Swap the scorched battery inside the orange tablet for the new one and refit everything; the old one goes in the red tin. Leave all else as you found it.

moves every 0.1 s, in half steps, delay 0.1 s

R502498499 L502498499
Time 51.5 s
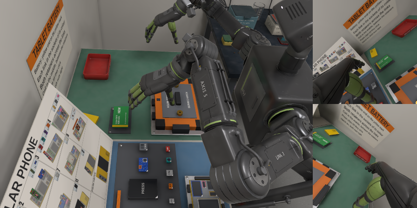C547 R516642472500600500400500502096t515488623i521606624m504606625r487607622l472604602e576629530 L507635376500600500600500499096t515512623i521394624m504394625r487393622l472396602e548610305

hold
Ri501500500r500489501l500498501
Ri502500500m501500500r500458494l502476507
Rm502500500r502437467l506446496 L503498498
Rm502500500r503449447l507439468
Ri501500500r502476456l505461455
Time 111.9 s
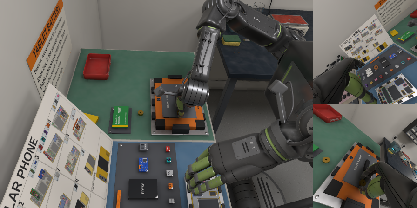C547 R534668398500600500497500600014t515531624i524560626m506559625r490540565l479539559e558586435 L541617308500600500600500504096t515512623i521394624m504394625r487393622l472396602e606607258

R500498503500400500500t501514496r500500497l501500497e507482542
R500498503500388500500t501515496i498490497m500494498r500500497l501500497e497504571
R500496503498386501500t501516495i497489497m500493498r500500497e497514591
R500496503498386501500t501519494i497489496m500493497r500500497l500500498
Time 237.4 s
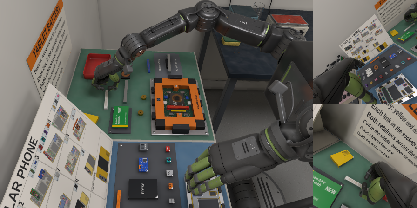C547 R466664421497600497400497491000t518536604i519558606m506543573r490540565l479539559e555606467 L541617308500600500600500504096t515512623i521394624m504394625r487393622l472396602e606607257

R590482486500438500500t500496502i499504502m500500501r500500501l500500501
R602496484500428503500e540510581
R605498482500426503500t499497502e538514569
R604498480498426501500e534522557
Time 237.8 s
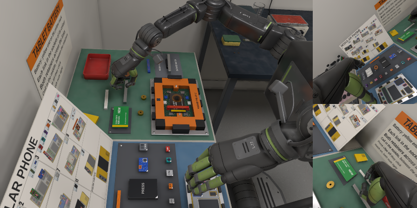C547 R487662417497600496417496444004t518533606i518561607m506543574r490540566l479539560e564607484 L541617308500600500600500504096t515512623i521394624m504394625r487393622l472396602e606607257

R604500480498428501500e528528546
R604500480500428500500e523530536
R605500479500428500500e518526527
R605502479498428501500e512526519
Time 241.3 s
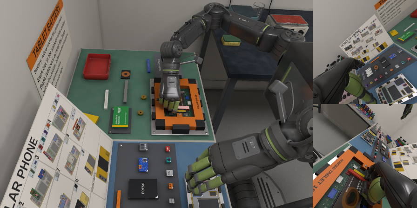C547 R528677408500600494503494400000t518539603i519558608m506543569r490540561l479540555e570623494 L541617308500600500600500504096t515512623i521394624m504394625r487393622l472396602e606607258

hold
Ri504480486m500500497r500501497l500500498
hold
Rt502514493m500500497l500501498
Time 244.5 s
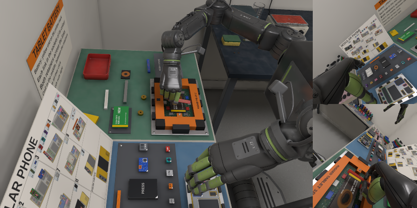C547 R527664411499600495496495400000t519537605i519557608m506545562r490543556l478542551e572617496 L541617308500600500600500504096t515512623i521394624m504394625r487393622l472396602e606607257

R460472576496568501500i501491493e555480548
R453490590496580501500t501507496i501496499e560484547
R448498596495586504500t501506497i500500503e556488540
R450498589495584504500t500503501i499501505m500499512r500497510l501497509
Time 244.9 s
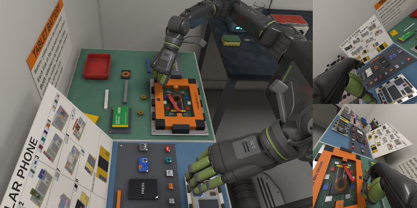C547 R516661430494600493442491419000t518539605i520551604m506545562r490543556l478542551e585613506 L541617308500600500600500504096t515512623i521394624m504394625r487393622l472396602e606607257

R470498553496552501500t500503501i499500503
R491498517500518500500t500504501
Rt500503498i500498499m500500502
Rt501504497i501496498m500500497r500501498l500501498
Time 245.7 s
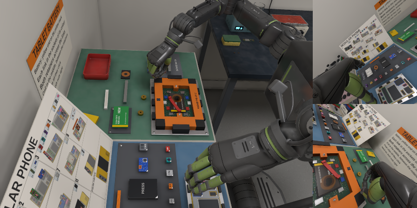C547 R515661433494600494422492438000t517539606i519554607m507543572r490540564l479539558e587612508 L541617308500600500600500504096t515512623i521394624m504394625r487393622l472396602e606607258

R549502436504518495500
R555502427505520494500l500500501
R553506428505520494500
R546522442504518495500e455486459
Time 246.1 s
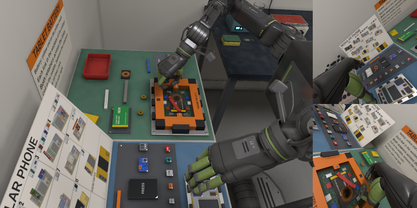C547 R526662418498600499414497450007t517531607i518563608m507543574r490540566l478539559e579609502 L541617308500600500600500504096t515512623i521394624m504394625r487393622l472396602e606607258

R534536459502512496500
R518538481500506497500l501500500
R508530497
R501516502
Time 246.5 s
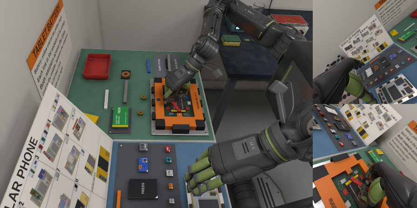C547 R530670412500600500411500455007t517531607i518563608m507543574r490540566l479539559e574610497 L541617308500600500600500504096t515512623i521394624m504394625r487393622l472396602e606607258

R501504502
hold
hold
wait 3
R503510500
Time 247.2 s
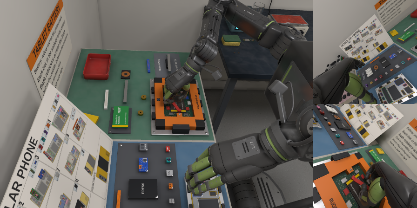C547 R530671412500600500411500455007t517531607i518563608m507543574r490540566l479539559e574611497 L541617308500600500600500504096t515512623i521394624m504394625r487393622l472396602e606607257

R503522500
R503522500
R501516502
R501510502
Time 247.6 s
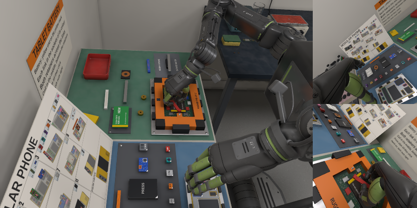C547 R530675412500600500411500455007t517531607i518563608m507543574r490540566l479539559e573613497 L541617308500600500600500504096t515512623i521394624m504394625r487393622l472396602e606607257

R503506500
R503502500
hold
hold
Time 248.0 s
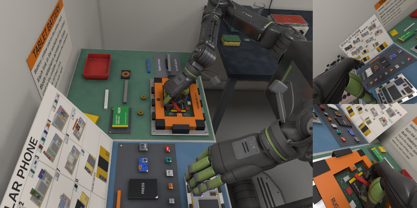C547 R530676412500600500411500455007t517531607i518563608m507543574r490540566l479539559e573614497 L541617308500600500600500504096t515512623i521394624m504394625r487393622l472396602e606607257

Rt500505500i501495500
hold
Ri500495500
Ri500494500
Rt500498499i500498499
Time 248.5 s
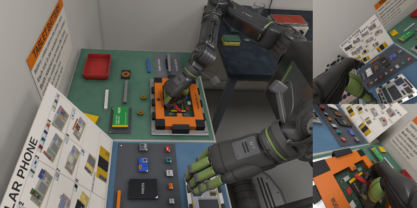C547 R530676412500600500411500455001t517535607i518558609m507543574r490540566l479539559e573614497 L541617308500600500600500504096t515512623i521394624m504394625r487393622l472396602e606607257

Rt501501498i501497498m500500498r500500499l500500499
Rt501503497i501497497m500500497r500500497l500500497
Rm500500497l501500497
Rt500505498i500495498m500500497r500500497
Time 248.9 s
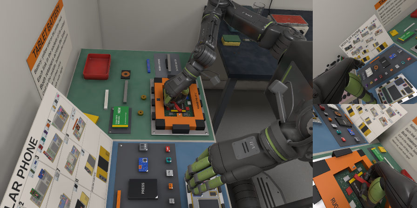C547 R530676412500600500411500455001t518534606i519557608m507543572r490540563l479539557e573614497 L541617308500600500600500504096t515512623i521394624m504394625r487393622l472396602e606607257

Rm500500497r500500497l501501498
Ri501495498m500500497l500500498
Rm500500497r500500497l500500498
Rm500500497r500501497l500500498
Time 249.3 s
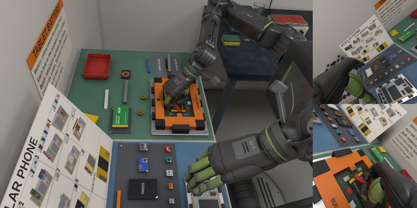C547 R530676412500600500411500455001t518534606i519557608m507543568r490540560l479539555e573614497 L541617308500600500600500504096t515512623i521394624m504394625r487393622l472396602e606607257

Rl501499500
hold
hold
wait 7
R501478502
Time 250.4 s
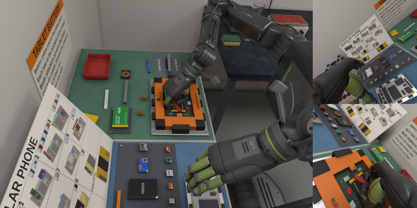C547 R530676412500600500411500455001t518534606i519557608m507543566r490541559l479538554e573614497 L541617308500600500600500504096t515512623i521394624m504394625r487393622l472396602e606607257

R500456503
R495438509500498500500
R486432524502494499500e522466516
R467450549500486500500e535478526
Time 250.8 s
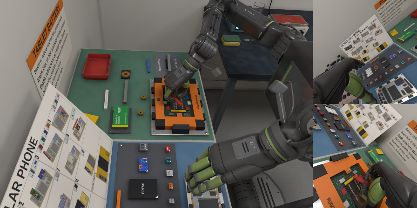C547 R528664415500600500412500453001t517534606i519557608m507543566r490541559l479538554e576608499 L541617308500600500600500504096t515512623i521394624m504394625r487393622l472396602e606607257

R450480569500480500500
R441494581500478500500
R441498584498476501500
R441500584498476501500
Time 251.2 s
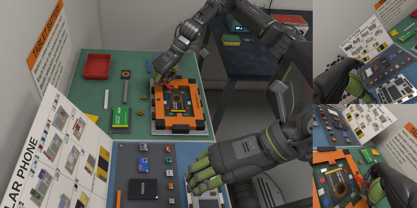C547 R516662431500600500421500439001t517534606i519557608m507543566r490541559l479538554e583610505 L541617308500600500600500504096t515512623i521394624m504394625r487393622l472396602e606607258

R441498581501476502500
R443498580501476502500
R441498581501476502500
R441498581501476502500
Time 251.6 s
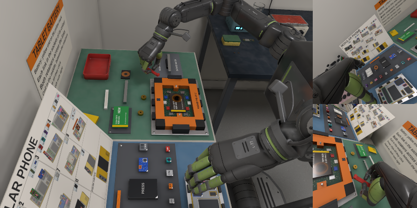C547 R503662449500600500433500426001t517534606i519557608m507543566r490541559l479538554e583614505 L541617308500600500600500504096t515512623i521394624m504394625r487393622l472396602e606607258

R443502580501478502500e470506478
R448518573501480502500
R457536561501482502500
R475556537501488502500
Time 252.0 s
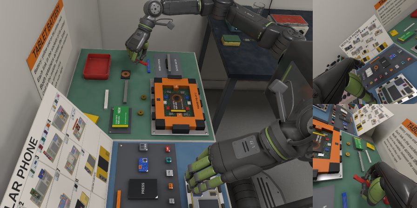C547 R491666464500600499445500417001t517534606i519557608m507543566r490541559l479538554e575618499 L541617308500600500600500504096t515512623i521394624m504394625r487393622l472396602e606607257

R493566513
R500558503
R503540500
R503522500
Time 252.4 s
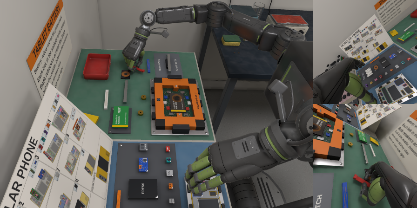C547 R490679466500600500447500415001t517534606i519557608m507543566r490541559l479538554e574624498 L541617308500600500600500504096t515512623i521394624m504394625r487393622l472396602e606607257

R502510499
R502504499
R503502500
hold
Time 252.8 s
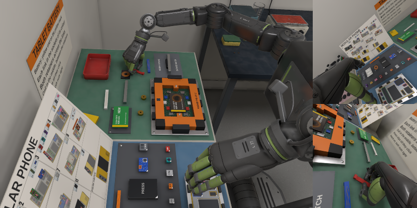C547 R490681466500600500446500416001t517534606i519557608m507543566r490541559l479538554e574625498 L541617308500600500600500504096t515512623i521394624m504394625r487393622l472396602e606607257

hold
R502498499
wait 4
R502498499
hold
hold
hold
R503496500t500502499i500498499
Rt499500500i500499500
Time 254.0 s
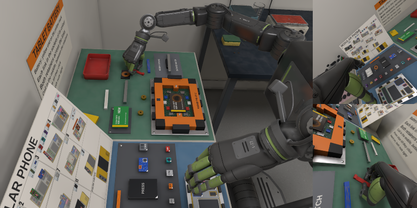C547 R490681466500600500446500416001t517534606i519557608m507543566r490541559l479538554e574625498 L541617308500600500600500504096t515512623i521394624m504394625r487393622l472396602e606607257

R501494502t500498500i500502500
R500494500t500495502i500505500
R502492499t500493502i499509500m500500502r500500502l500500501
R502490499t500496500m500500505l500500503
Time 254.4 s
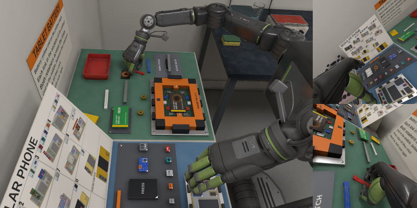C547 R490680466500600500446500416008t517529608i518561608m507543566r490541559l479538554e574624498 L541617308500600500600500504096t515512623i521394624m504394625r487393622l472396602e606607257

R503484500m500500506
R503478500m499500505r500500502l500500503
R503472500r500500502l500501503e498482501
R502468499i500500499m500500502r500500502l500500502
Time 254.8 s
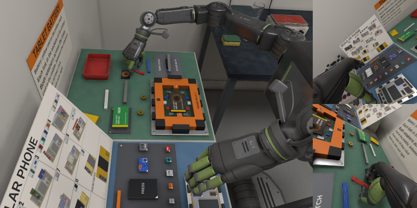C547 R490676466500600500446500416012t517528607i518566608m506543573r490541562l479538558e574622498 L541617308500600500600500504096t515512623i521394624m504394625r487393622l472396602e606607257

R502476499r500500502l500500501
Rr500500502l500500501
Rr500500502
Rr500500502
hold
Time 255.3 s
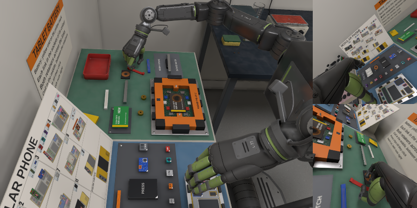C547 R490673466500600500446500416012t517528607i518566607m507543574r490541565l478539560e574621498 L541617308500600500600500504096t515512623i521394624m504394625r487393622l472396602e606607258

Rr500499501
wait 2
R501486502
R501474502
R502466499
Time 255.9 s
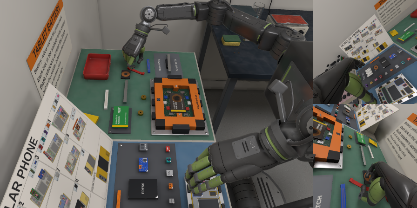C547 R490671466500600500446500416012t517528607i518566607m507543574r490540566l478539560e574620498 L541617308500600500600500504096t515512623i521394624m504394625r487393622l472396602e606607258

R502468499
R503480500
hold
hold
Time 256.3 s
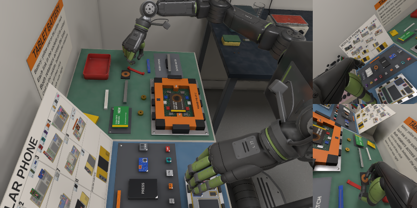C547 R490667466500600500446500416012t517528607i518566607m507543574r490540566l478539560e574618498 L541617308500600500600500504096t515512623i521394624m504394625r487393622l472396602e606607258

hold
Rt500500501i499501503
Rt501494508i498509511
Rt501479517i497524517
Rt501468516i498532513
Rt499468507i500526505
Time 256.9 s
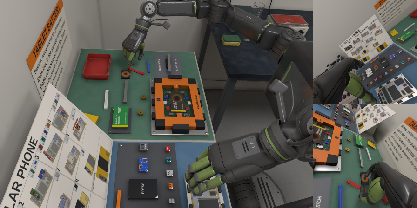C547 R490667466500600500446500416033t518515620i515583623m507543574r490540566l478539560e574618498 L541617308500600500600500504096t515512623i521394624m504394625r487393622l472396602e606607258

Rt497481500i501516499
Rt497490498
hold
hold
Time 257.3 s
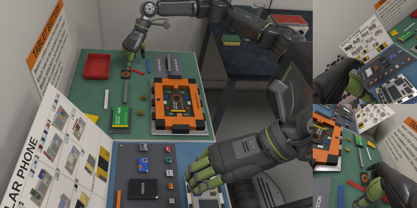C547 R490667466500600500446500416071t515489623i515605624m507543574r490540566l478539560e574618498 L541617308500600500600500504096t515512623i521394624m504394625r487393622l472396602e606607258

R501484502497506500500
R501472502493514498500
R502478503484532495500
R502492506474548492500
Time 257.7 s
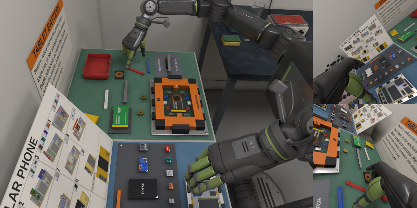C547 R490663466501600496440497420072t515488623i515606624m507543574r490540566l478539560e576618500 L541617308500600500600500504096t515512623i521394624m504394625r487393622l472396602e606607258

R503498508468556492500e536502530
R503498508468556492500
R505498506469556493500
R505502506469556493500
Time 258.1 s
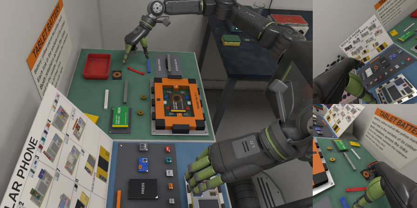C547 R490663467500596473412487454072t515488623i515606624m507543574r490540566l478539560e585618507 L541617308500600500600500504096t515512623i521394624m504394625r487393622l472396602e606607257

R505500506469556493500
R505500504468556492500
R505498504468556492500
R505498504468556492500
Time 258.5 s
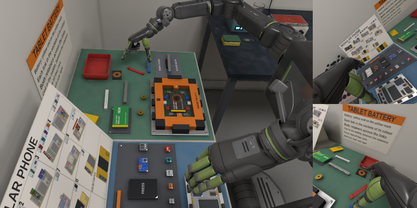C547 R490664467490588453401487498072t515488623i515606624m507543574r490540566l478539560e593618512 L541617308500600500600500504096t515512623i521394624m504394625r487393622l472396602e606607257

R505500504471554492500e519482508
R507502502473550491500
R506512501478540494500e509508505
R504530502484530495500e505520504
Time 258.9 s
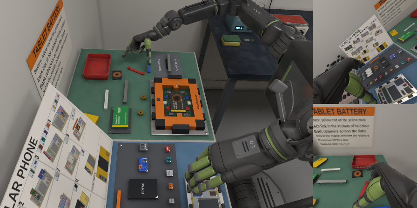C547 R491664467474578442407496537072t515488623i515606624m507543574r490540566l478539560e597617513 L541617308500600500600500504096t515512623i521394624m504394625r487393622l472396602e606606257

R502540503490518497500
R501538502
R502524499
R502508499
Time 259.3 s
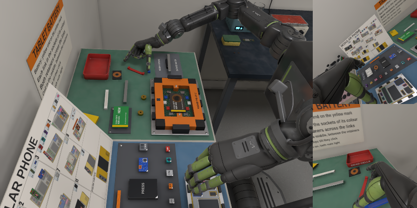C547 R490672468469575441412500547072t515488623i515606624m507543574r490540566l478539560e596620513 L541617308500600500600500504096t515512623i521394624m504394625r487393622l472396602e606607258

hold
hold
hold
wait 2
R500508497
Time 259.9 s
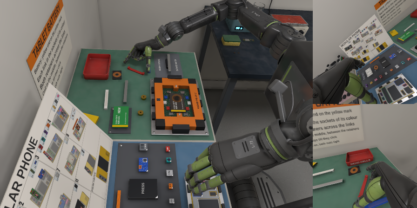C547 R490673468469575441412500547072t515488623i515606624m507543574r490540566l478539560e596620513 L541617308500600500600500504096t515512623i521394624m504394625r487393622l472396602e606607258

R499520496
R500520497
R502514499
R502510499
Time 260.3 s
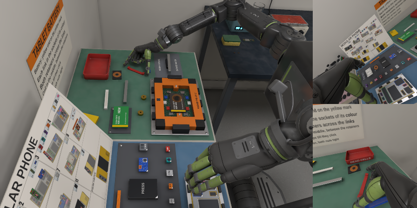C547 R490677467469575441412500547072t515488623i515606624m507543574r490540566l478539560e595621513 L541617308500600500600500504096t515512623i521394624m504394625r487393622l472396602e606607258

R503506500
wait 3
Rt500505501i500496501
R502498499
Rt500507501i500495501
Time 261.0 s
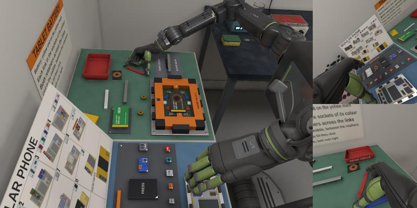C547 R490678467469575441412500547068t515490624i515603624m507543574r490540566l478539560e595622513 L541617308500600500600500504096t515512623i521394624m504394625r487393622l472396602e606607258

Rt500508501i500492501
R500498500
Rt499506500i500494500
Rt499505500i500495500
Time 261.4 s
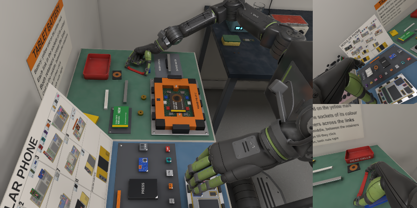C547 R490678467469575441412500547058t516497624i516596625m507543574r490540566l478539560e595622513 L541617308500600500600500504096t515512623i521394624m504394625r487393622l472396602e606607258

Rt499505500i500495500
hold
Rt499510501i500491501m500500498r500501498l501501498
Rt499515501i500486501m500500497r500500497
Rm500500497r500500497l501501497
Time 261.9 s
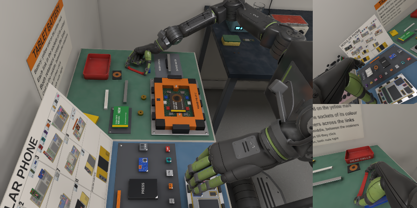C547 R490678467469575441412500547055t516499624i516594625m507543573r490540565l479539559e595622513 L541617308500600500600500504096t515512623i521394624m504394625r487393622l472396602e606607258

Rt499516501i500484501m500500497r500500497
Rm500500497r500500497l500500498
Rm500500497r500500497l500500498
hold
Rm500500497r500500497l500501498
hold
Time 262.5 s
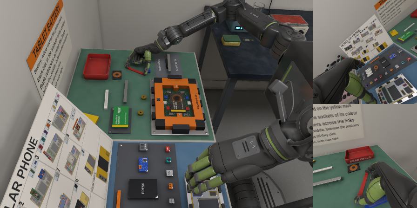C547 R490678467469575441412500547054t516499624i516593625m507543567r490540559l479540554e595622513 L541617308500600500600500504096t515512623i521394624m504394625r487393622l472396602e606607258

Rm500500497r500501497l500501498
hold
Rm500501498l500501498
Rr499501499
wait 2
R503498500m500501499r500502499l500500499
R503494500
R502490499
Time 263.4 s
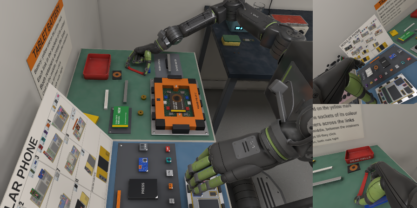C547 R490678467469575441412500547055t516499624i516593625m507545563r490543556l478542551e595622513 L541617308500600500600500504096t515512623i521394624m504394625r487393622l472396602e606607258

R498486497512500493500
R497482492538500481500
R496480488556500472500e446462469
R493482488561500468500e429456454
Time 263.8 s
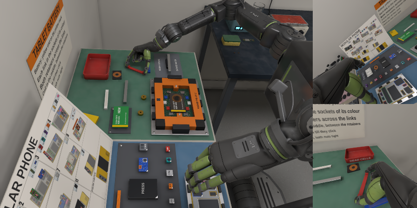C547 R490676467477587456412500547055t515500624i515593625m507545563r490543556l478542551e589617509 L541617308500600500600500504096t515512623i521394624m504394625r487393622l472396602e606606258

R493488488561500468500e421454440
R496494488561500468500
R494494489561500468500
R493498488561500468500
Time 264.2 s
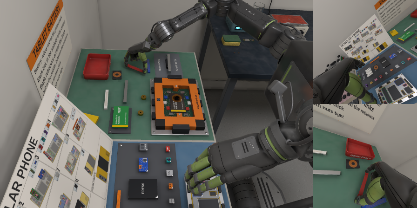C547 R489674466500600500412500547055t515500624i515593625m507545563r490543556l478542551e572608495 L541617308500600500600500504096t515512623i521394624m504394625r487393622l472396602e606607257

R493504488561500468500
R496508488563500467500
R497510490561500468500t501516501e438506384
R495510491560500469500e448524384
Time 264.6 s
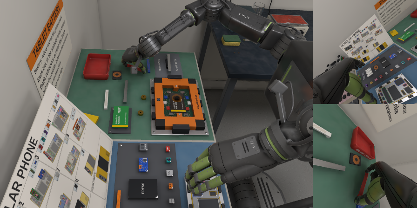C547 R488675465524586545412500547055t515500624i515593625m507545563r490543556l478542551e557608472 L541617308500600500600500504096t515512623i521394624m504394625r487393622l472396602e606607257

R497508492547500476500e465538413
R500504497521498488500
hold
R504498505500500500500
